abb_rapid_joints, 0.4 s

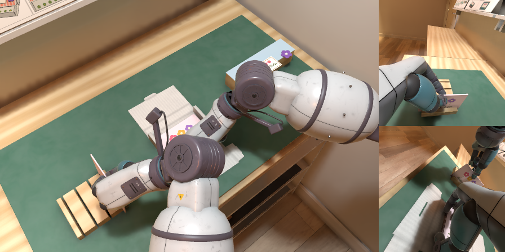R joints 38 32 -38 102 61 -66 -56, 619 -61 819, 26 2 -97, 3 100 2, 35, tips 21 20 139, 23 96 141, 9 54 93. L joints 30 12 -34 110 -35 -110 129, 654 163 904, 64 6 -76, 12 -99 2, 0, tips 21 -50 152, 25 -68 155, 8 -54 85. Torso joints 537. Base. Camera 301 190 1579, 44 -31 -84, -61 -79 -2
T_ROB_R: MoveAbsJ [38.1,31.6,-38.2,102.2,61.0,-65.9,-56.3], vmax, fine, tool0;
T_ROB_R: g_MoveTo 34.6;
T_ROB_R: Set_thumb [21.2,20.5,139.3];
T_ROB_R: Set_index [23.0,96.5,141.4];
T_ROB_R: Set_middle [8.5,54.4,93.3];
T_ROB_L: MoveAbsJ [29.9,12.0,-34.5,109.8,-35.3,-110.1,128.9], vmax, fine, tool0;
T_ROB_L: g_MoveTo 0.0;
T_ROB_L: Set_thumb [21.4,-50.3,152.5];
T_ROB_L: Set_index [24.6,-68.1,154.5];
T_ROB_L: Set_middle [8.4,-54.3,84.5];
Set_torso [537.0];
Set_base [0.0,0.0,0.0];

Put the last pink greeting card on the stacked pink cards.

T_ROB_R: MoveAbsJ [37.8,31.5,-38.2,101.6,61.3,-65.4,-56.9], vmax, fine, tool0;
T_ROB_R: g_MoveTo 36.3;
T_ROB_R: Set_thumb [22.0,19.4,140.9];
T_ROB_R: Set_index [22.4,97.5,142.2];
T_ROB_R: Set_middle [8.5,54.4,93.4];
T_ROB_L: MoveAbsJ [33.6,12.9,-32.2,116.1,-25.3,-111.6,117.9], vmax, fine, tool0;
T_ROB_L: Set_thumb [22.5,-61.5,148.8];
T_ROB_L: Set_index [26.4,-55.3,149.9];
T_ROB_L: Set_middle [8.4,-54.4,79.9];
